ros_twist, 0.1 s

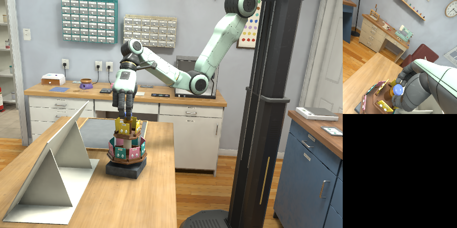R 591 255 247, 1 0 -100, 28 96 0, 35, tips 19 29 148, 31 83 150, 9 83 149, -13 48 80. Base. Camera 639 1329 601, -19 -93 -31, -98 18 6

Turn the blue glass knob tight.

twist: {linear: {x: 0.000, y: 0.000, z: 0.000}, angular: {x: 0.00, y: 0.00, z: 0.00}}
gripper: {position: 0.028}
thumb: {thumb_x: 0.000, thumb_y: 0.000, thumb_z: 0.000}
index: {index_x: 0.000, index_y: -0.017, index_z: 0.000}
middle: {middle_x: 0.000, middle_y: -0.014, middle_z: 0.000}
ring: {ring_x: 0.000, ring_y: 0.000, ring_z: 0.000}
cmd_vel: {linear: {x: 0.000, y: 0.000}, angular: {z: 0.00}}
